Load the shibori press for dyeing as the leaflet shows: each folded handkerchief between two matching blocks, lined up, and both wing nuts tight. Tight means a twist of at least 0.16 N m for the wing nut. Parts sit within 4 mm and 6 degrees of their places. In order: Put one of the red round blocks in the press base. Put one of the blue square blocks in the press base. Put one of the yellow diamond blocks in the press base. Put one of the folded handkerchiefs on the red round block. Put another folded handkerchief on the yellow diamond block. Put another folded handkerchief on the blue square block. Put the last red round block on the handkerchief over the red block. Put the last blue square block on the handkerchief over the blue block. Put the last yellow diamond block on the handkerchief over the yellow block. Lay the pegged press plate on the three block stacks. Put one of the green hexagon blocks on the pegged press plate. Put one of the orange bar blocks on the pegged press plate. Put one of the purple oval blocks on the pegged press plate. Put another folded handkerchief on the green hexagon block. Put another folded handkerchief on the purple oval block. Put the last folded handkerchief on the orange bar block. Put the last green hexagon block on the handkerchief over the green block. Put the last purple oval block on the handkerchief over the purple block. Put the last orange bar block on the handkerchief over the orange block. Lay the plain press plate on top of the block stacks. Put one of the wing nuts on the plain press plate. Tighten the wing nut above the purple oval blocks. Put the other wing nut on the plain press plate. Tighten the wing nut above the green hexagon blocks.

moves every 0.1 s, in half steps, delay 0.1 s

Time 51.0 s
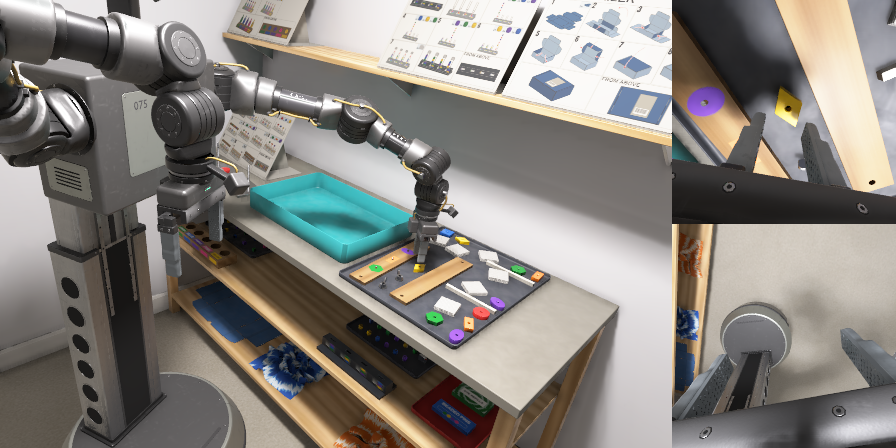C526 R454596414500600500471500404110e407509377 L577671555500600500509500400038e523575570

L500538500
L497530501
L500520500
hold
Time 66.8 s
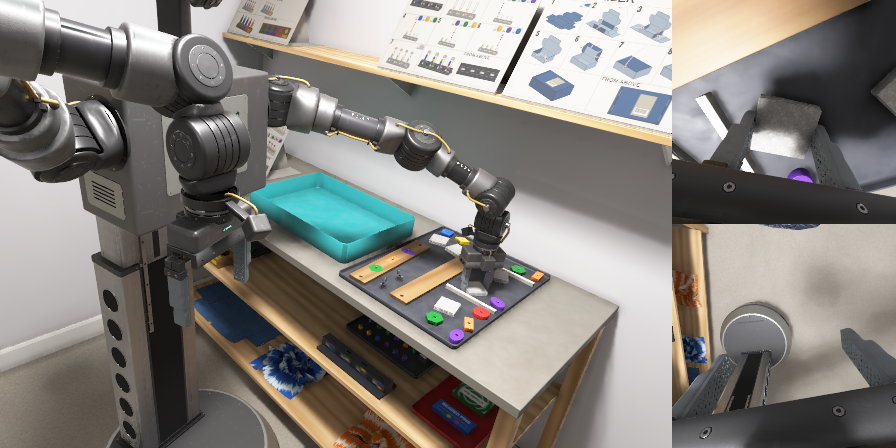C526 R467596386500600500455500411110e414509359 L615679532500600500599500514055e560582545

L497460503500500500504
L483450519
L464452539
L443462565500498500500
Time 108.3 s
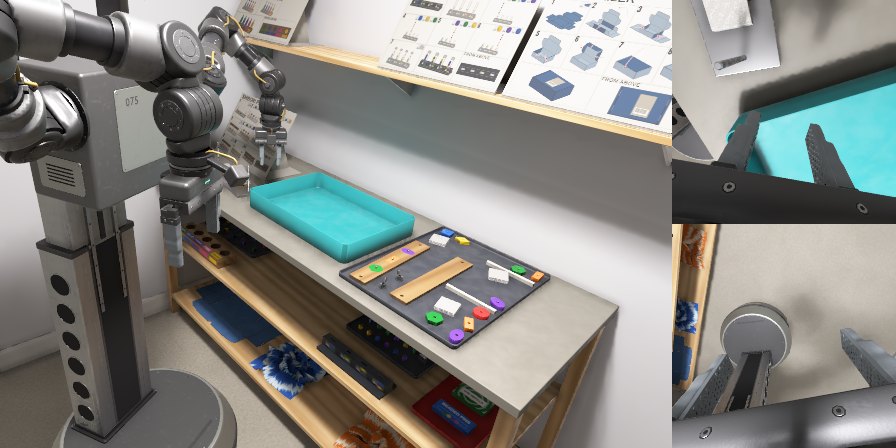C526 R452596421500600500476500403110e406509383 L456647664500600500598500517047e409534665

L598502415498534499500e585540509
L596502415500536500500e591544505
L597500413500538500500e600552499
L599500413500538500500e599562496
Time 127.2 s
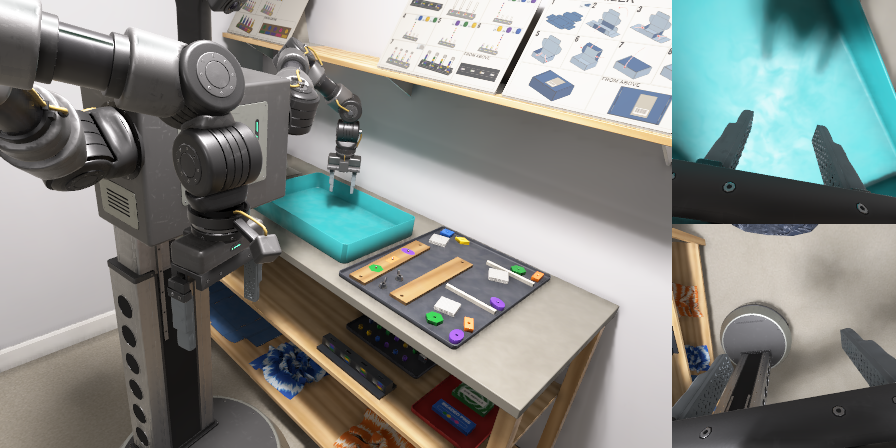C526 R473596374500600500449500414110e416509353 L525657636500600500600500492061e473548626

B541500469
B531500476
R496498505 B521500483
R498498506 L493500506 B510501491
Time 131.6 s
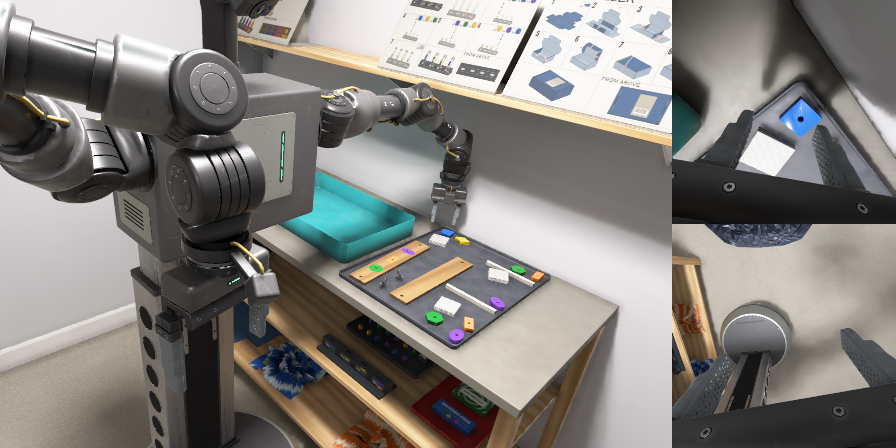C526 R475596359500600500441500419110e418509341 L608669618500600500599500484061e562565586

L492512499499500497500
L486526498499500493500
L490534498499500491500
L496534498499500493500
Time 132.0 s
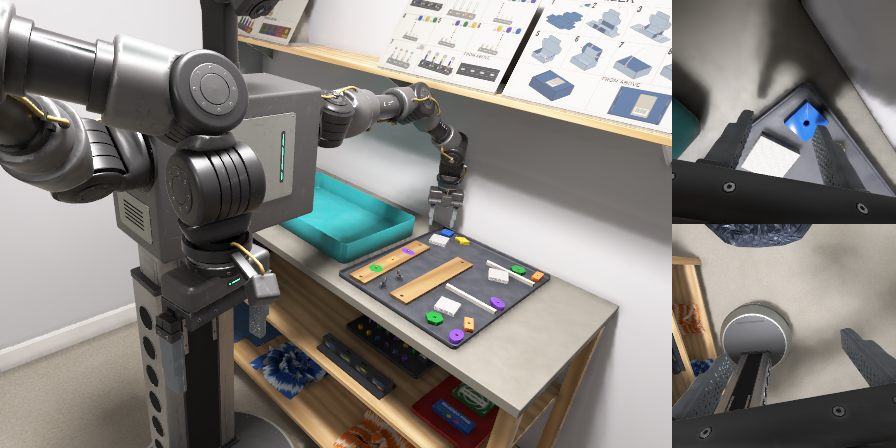C526 R475596359500600500441500419110e418509341 L606673618503600500599497484061e560565588

L500524500498500495500
L501516498
hold
L498502499
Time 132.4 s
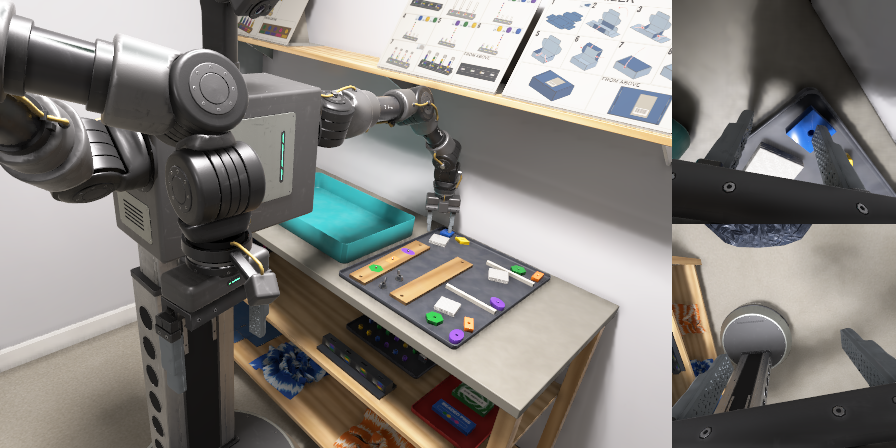C526 R475596359500600500441500419110e418509341 L607677618506600499598494484061e561566587

L491502501e502492501
L485502500
L478502502
L480502500
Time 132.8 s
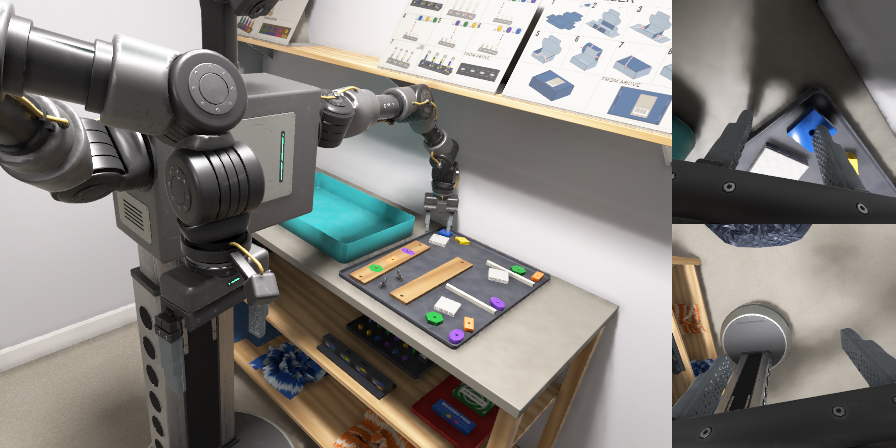C526 R475596359500600500441500419110e418509341 L605677618507600499598493484061e560565588

L487502501
L496500500
L499482502
L502464501501498503481e491474507
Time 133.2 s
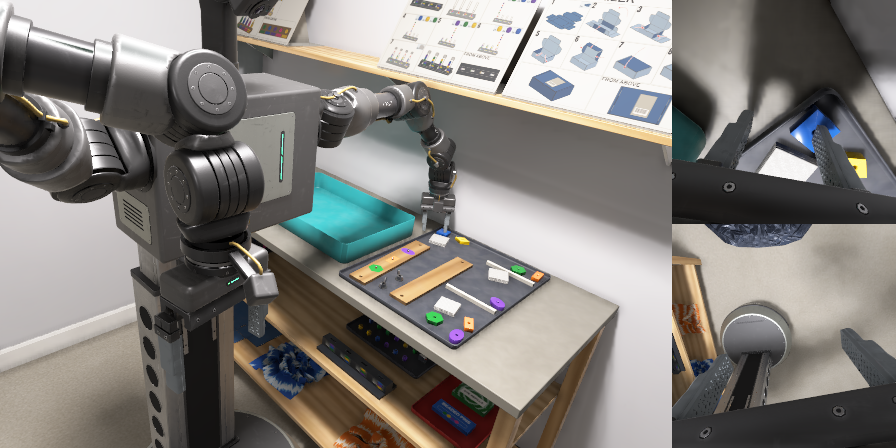C526 R475596359500600500441500419110e418509341 L602677618507600499598493484061e558564589

L504460500499482502500
L509468499500462500500
L516480498499440502500
L518492499500428504500
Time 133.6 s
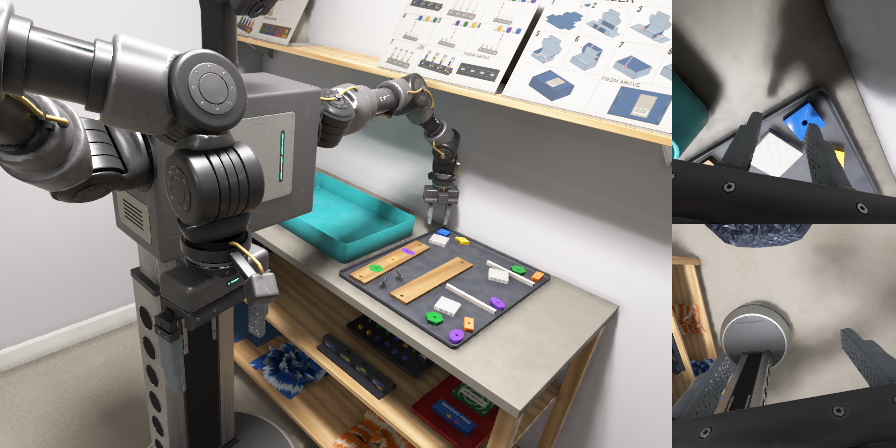C526 R475596359500600500441500419110e418508341 L604669618506600500600494503042e556560591

L518498499498422506500
L518500499498420506500
L518498499498422506500
L519498497497432503500
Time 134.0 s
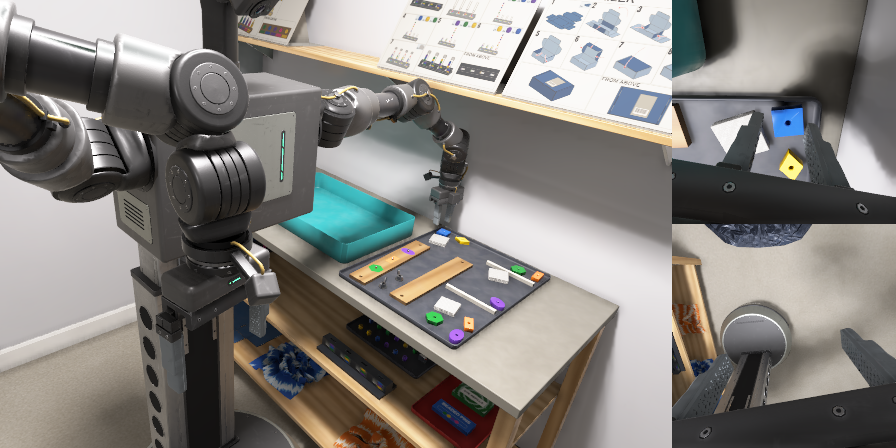C526 R475596359500600500441500419110e418508341 L608669618502600501582498558042e560563588

L512498498499460502500
L504500500499486502500
hold
L498500499500500500500
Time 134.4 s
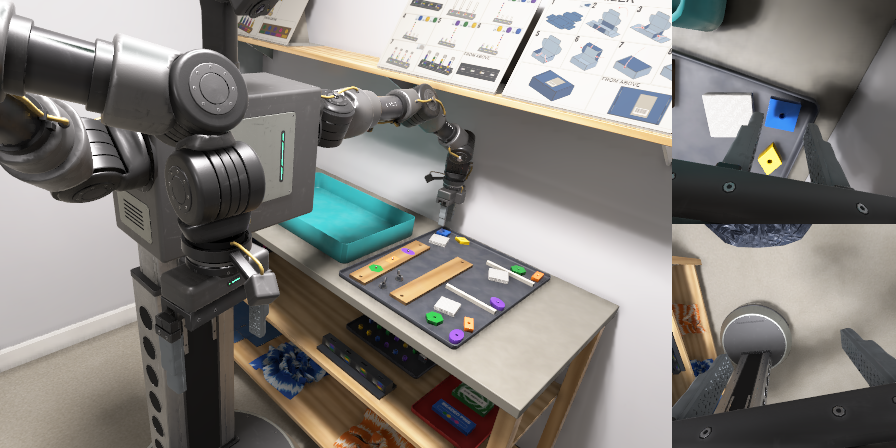C526 R475596359500600500441500419110e418508341 L610669617500600500565500576042e563565585

hold
hold
hold
L500514500
L500528500500502500500
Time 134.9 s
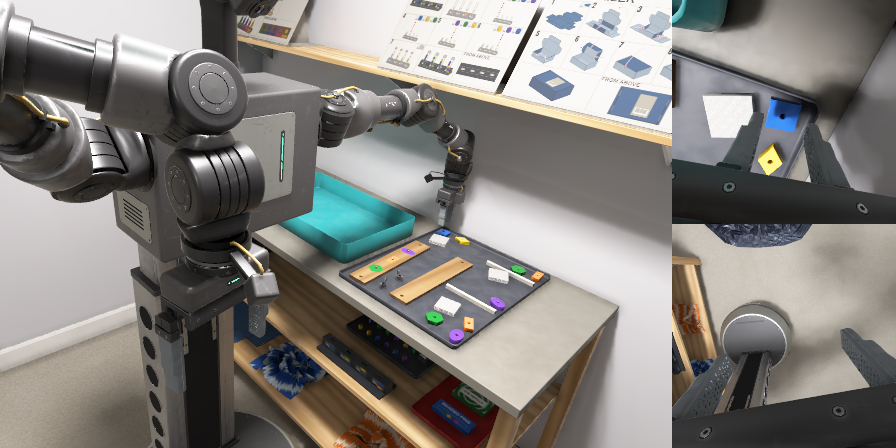C526 R475596359500600500441500419110e418508341 L610669617500600500565500576042e563565585

L500538500
L500538500
L500530500
L498520499
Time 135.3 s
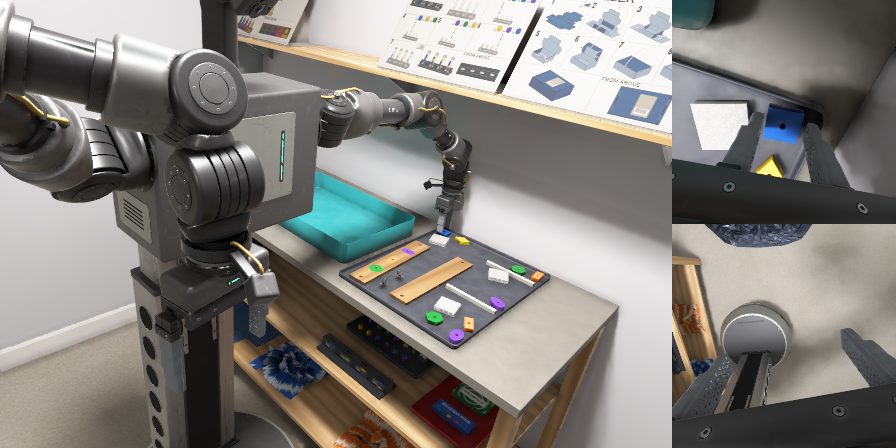C526 R475596359500600500441500419110e418508341 L610676617500600500565500576042e566568582

L498510499
hold
L500500500
L500500500500500500488
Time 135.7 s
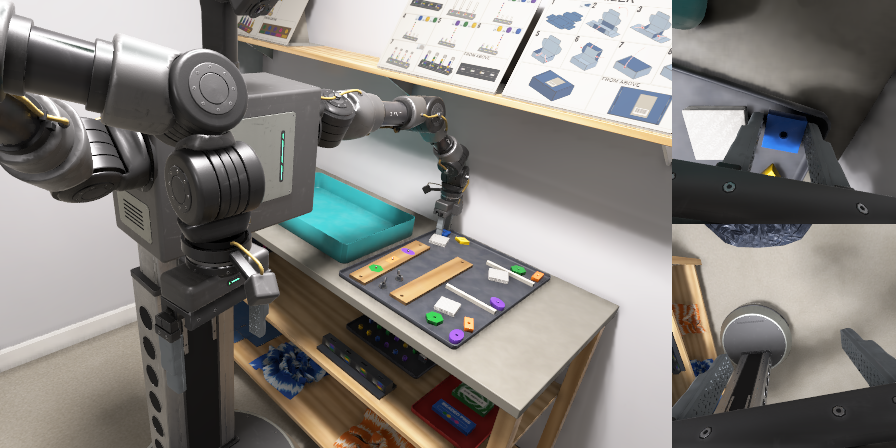C526 R475596359500600500441500419110e418508341 L609679617500600500565500576042e568570581

hold
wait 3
L500500500500500500493
L500500500500500500504
hold
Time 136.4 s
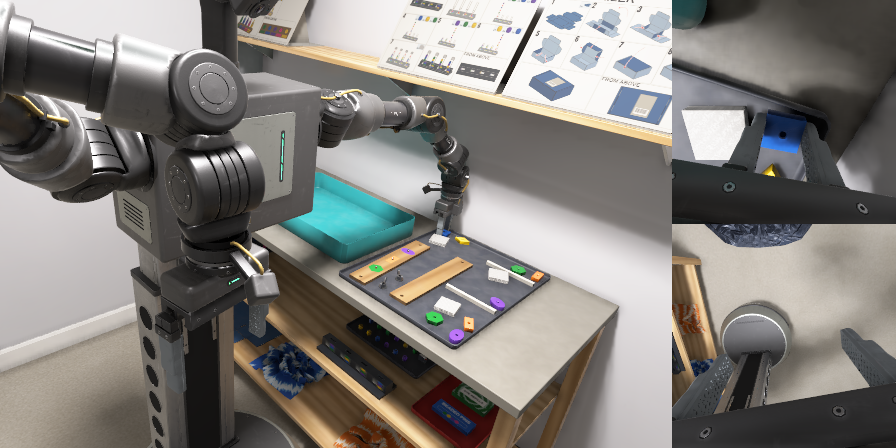C526 R475596359500600500441500419110e418508341 L610679617500600500565500576036e568570581

hold
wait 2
L500480500
L500458500
L502444490
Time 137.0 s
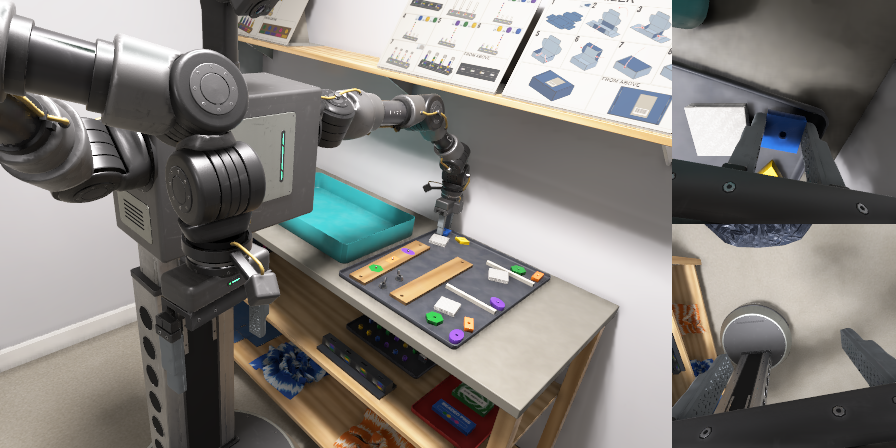C526 R475596359500600500441500419110e418509341 L610676617500600500565500576036e567569582

L502444479500500500500e476468520
L497462466500502500500e479468519
L484486456499504502500
L462498436499510502500
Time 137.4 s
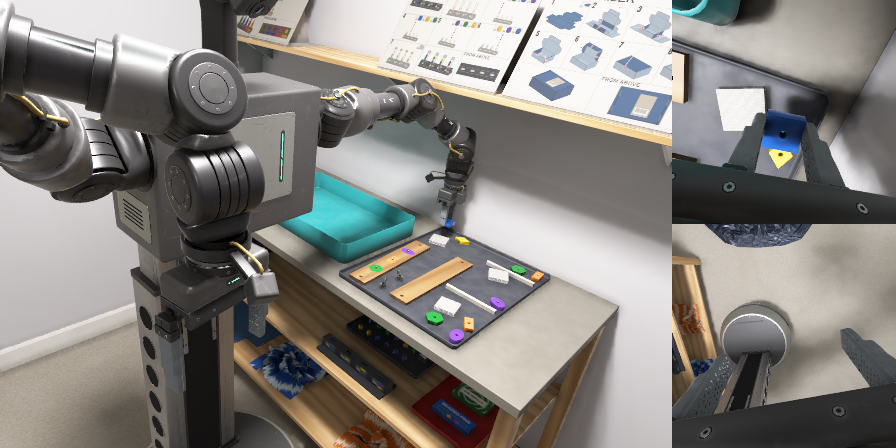C526 R475596359500600500441500419110e418508341 L609667612500600500566499575036e561563587

L437500424500516500500
L419496414498520499500
L411492407498524499500
L417484413497526501500
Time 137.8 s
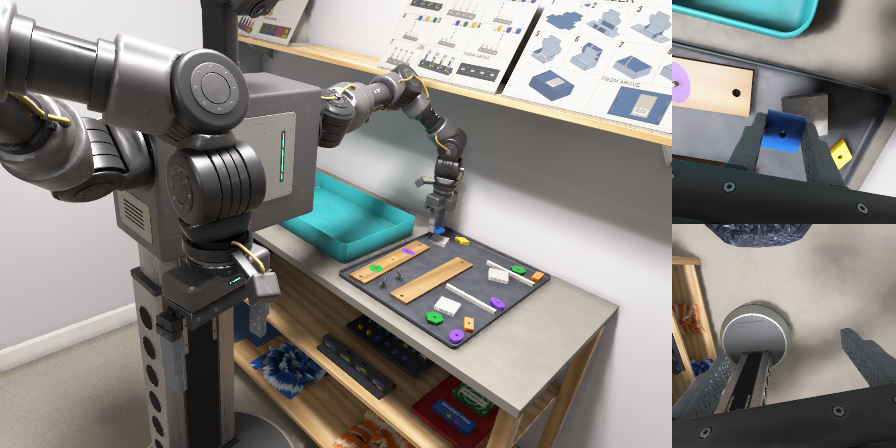C526 R475596359500600500441500419110e418508341 L595666596500600501575499566036e551555594

L424472423497526501500e450474522
L426460449499526502500
L422448478499526502500
L411440506499526502500
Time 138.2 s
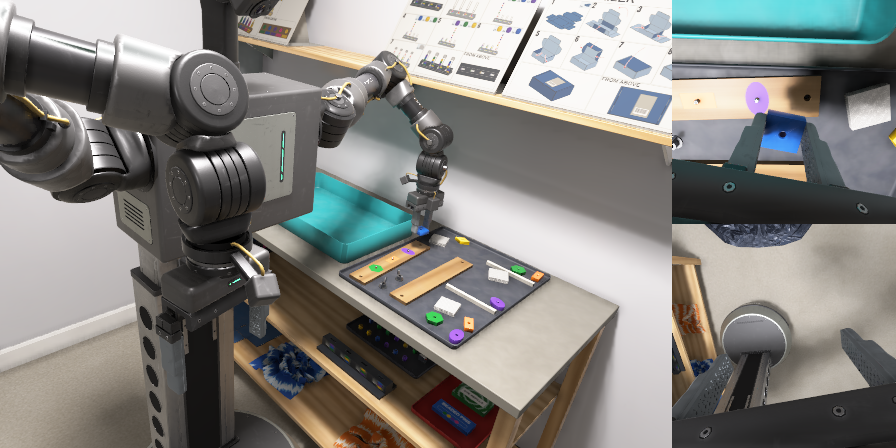C526 R475596359500600500441500419110e418508341 L579659582500600501586499550036e539549599

L404438523497528501500
L412448528497524501500
L430466527500518500500e423464507
L447484534500514500500e438480504
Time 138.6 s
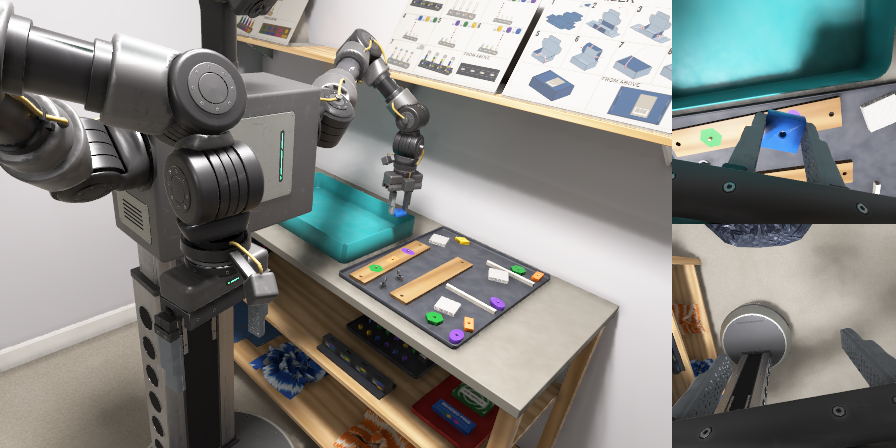C526 R475596359500600500441500419110e418508341 L561648587500600500594500534036e521536603

L456496549499514502500e446488504
L451500575499514502500
L445500596500514500500
L441500601501510498500
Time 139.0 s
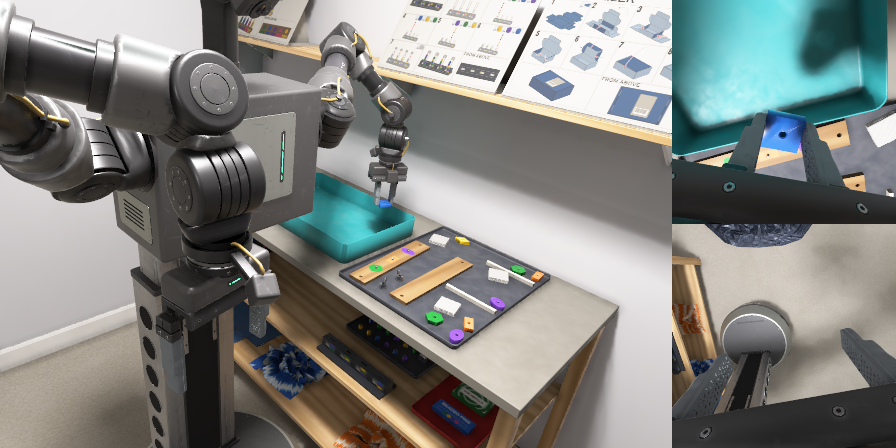C526 R475596359500600500441500419110e418509341 L550647599500600500597500524036e508533603

L445500596e462488497
L458498574502502501500e492484494
L475498548e500488496
L490500524e501496498
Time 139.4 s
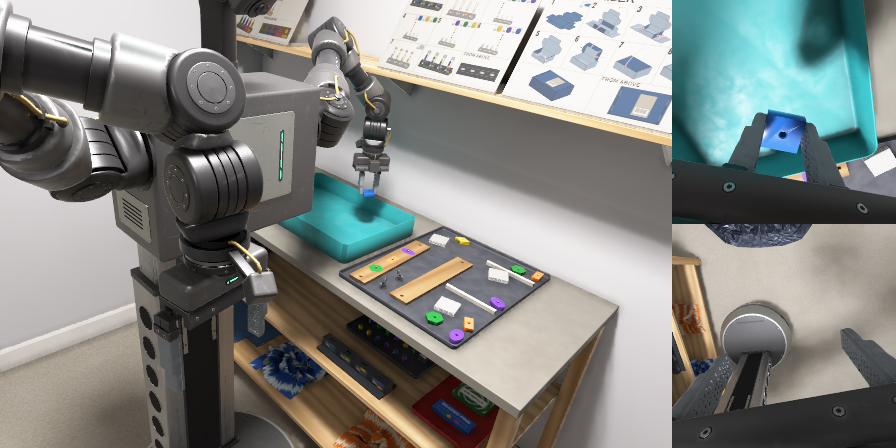C526 R475596359500600500441500419110e418508341 L540647617500600500598500520036e501530603

hold
hold
hold
hold
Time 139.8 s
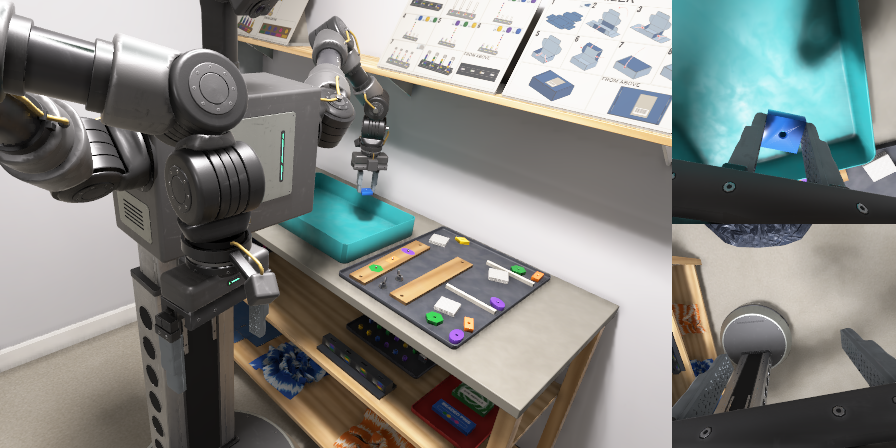C526 R475596359500600500441500419110e418508341 L539647619500600500598500520036e501530603

hold
B497500502
B490500507
B479500515
L494500504 B467499524
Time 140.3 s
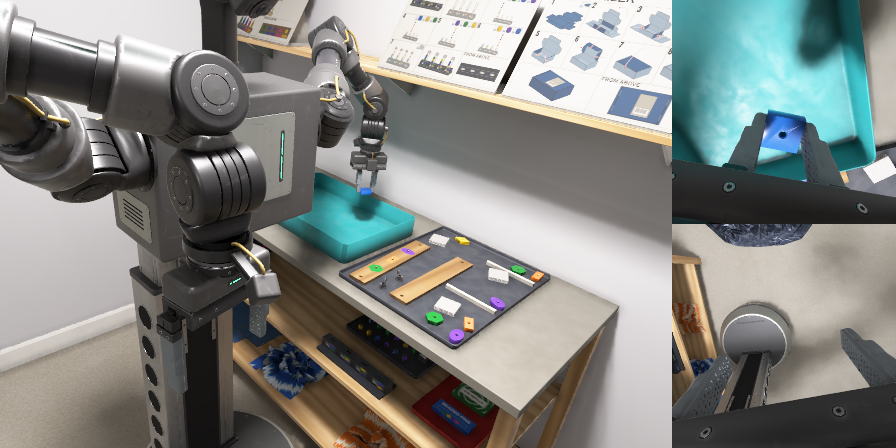C526 R475597360500600500442500419110e418508342 L537647621499600500598500521036e499530604

B457499532
R494496508 L491502507 B448498537
B441498541
B437497544
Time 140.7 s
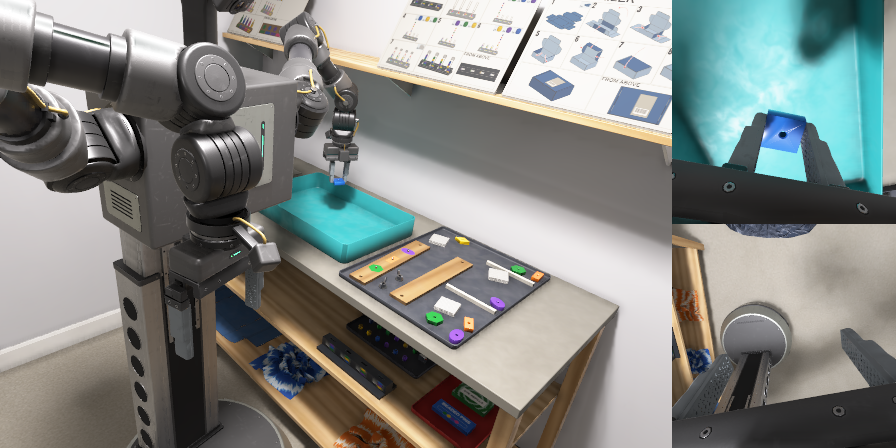C526 R472596375500600500449500414110e417508352 L511647640500600500596500529036e474530620

R498498499 B435497544
B434497545
B435497544
B440498541
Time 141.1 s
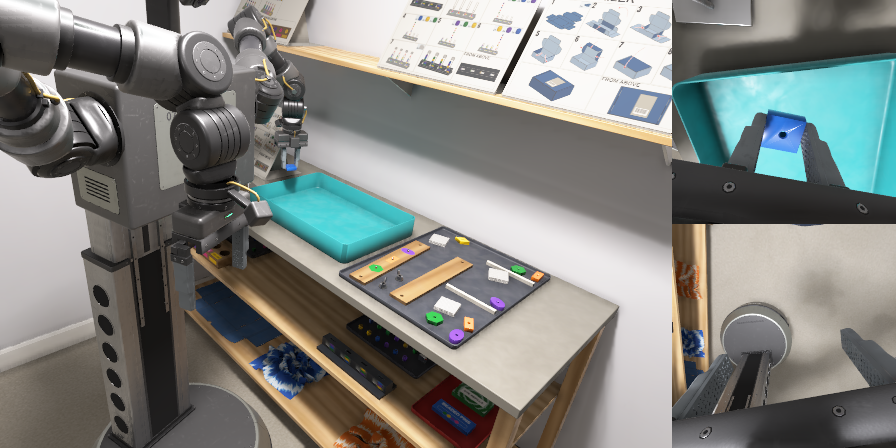C526 R465596398500600500461500408110e413508367 L466647666500600500591500542036e432530641

R502502496 B443498538
B452498533
L503496497 B461499528
B472499518
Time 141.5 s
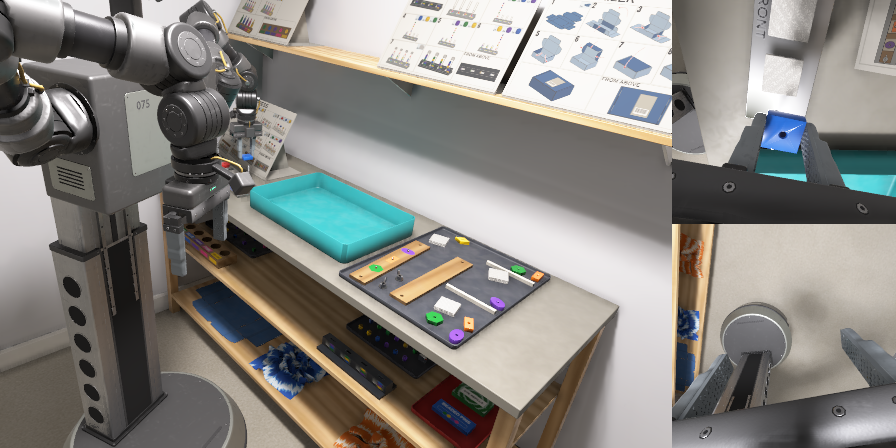C526 R455596417500600500473500404110e408508380 L425647683500600500585500552036e395530654

R506504496 L508498497 B483500511
R504504495
hold
L505498498
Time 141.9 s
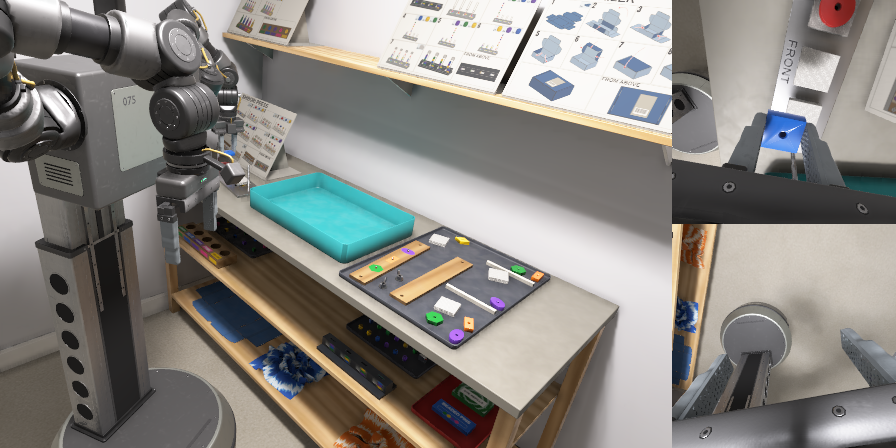C526 R450596423500600500476500403110e405509384 L411647687500600500583500555036e382530657

hold
hold
L497500518
L501500535
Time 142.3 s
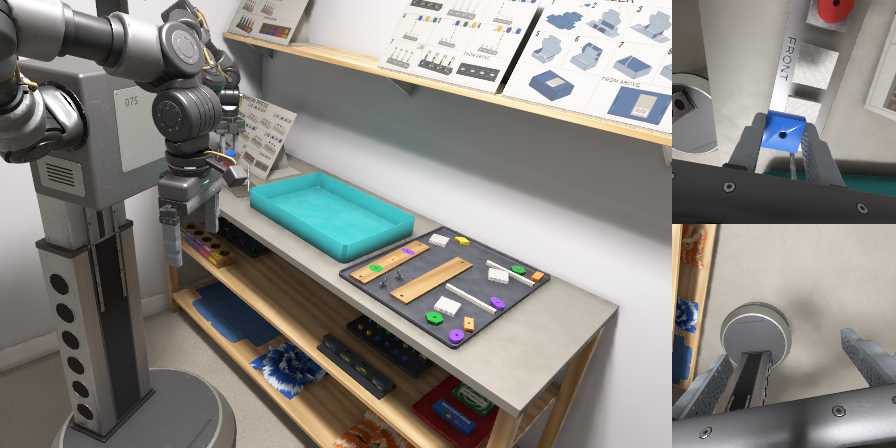C526 R451596422500600500476500403110e405509384 L412647687500600500583500555036e383530657

L505500554
L506502568
L503502560
L499500543
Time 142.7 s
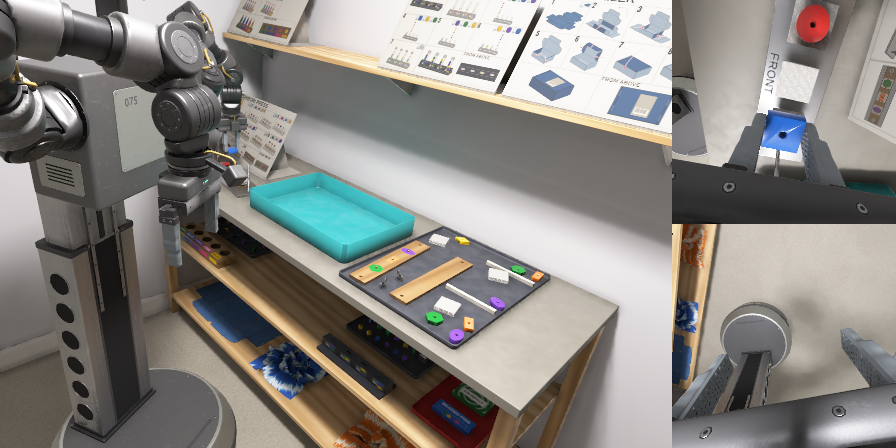C526 R451597422500600500476500403110e405509384 L413647698500600500583500555036e388533660

L500498522
hold
hold
hold
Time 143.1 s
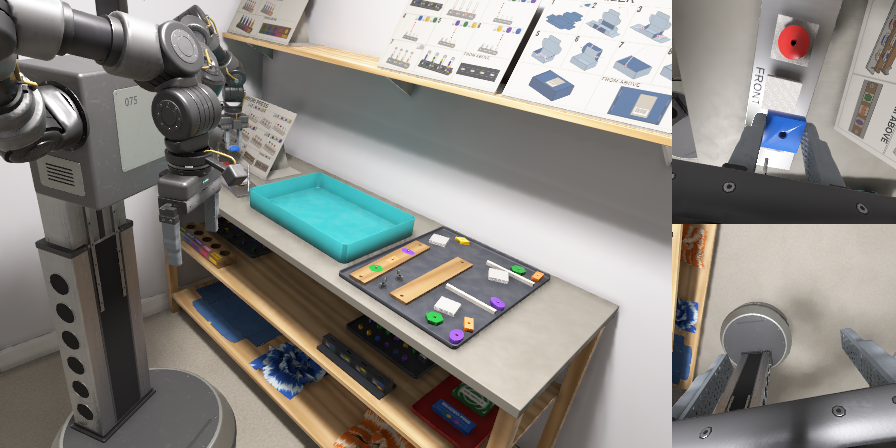C526 R451596422500600500476500403110e405509384 L413647704500600500583500555036e390534662

hold
hold
L498518499
L496538498
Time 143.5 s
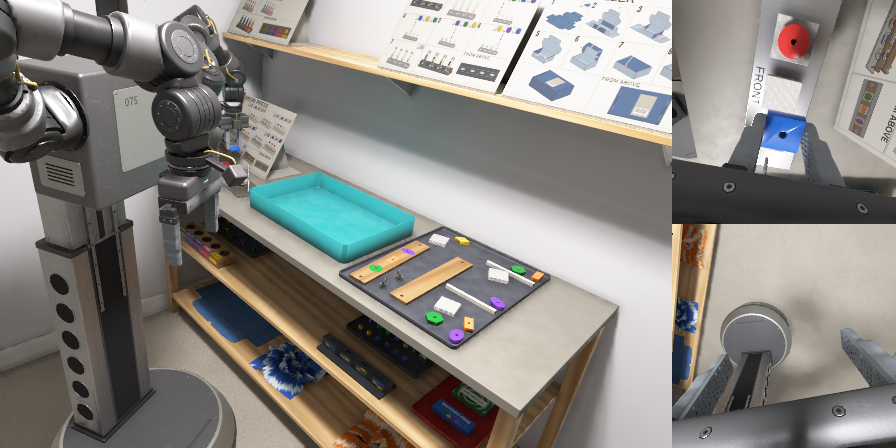C526 R451596422500600500476500403110e405509384 L413647704500600500583500555036e390534662

L496564498
L495582502
L496582500
L497570501501498498500
